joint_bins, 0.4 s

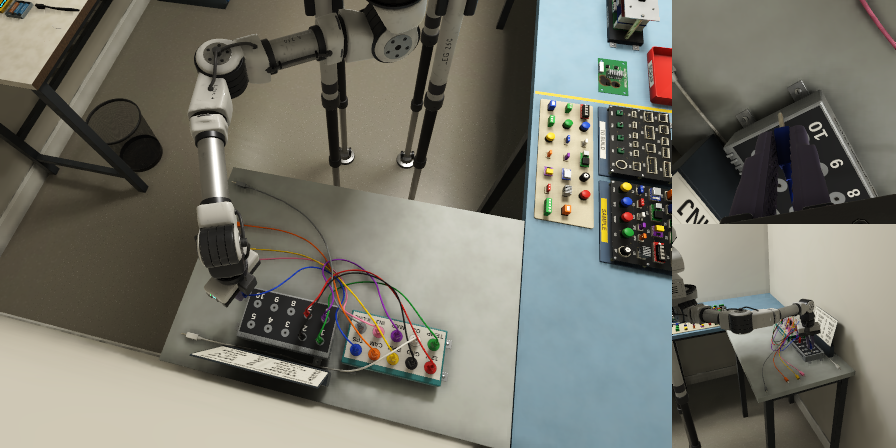R joints 72 95 -96 86 -91 80 132, 768 -299 100, 11 -9 -99, -88 45 -14, 11. Torso joints 659. Base. Camera 967 -36 952, -39 -7 -92, -6 100 -5

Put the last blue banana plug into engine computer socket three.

132 97 150 120 155 101 141 0 128 128 128 128
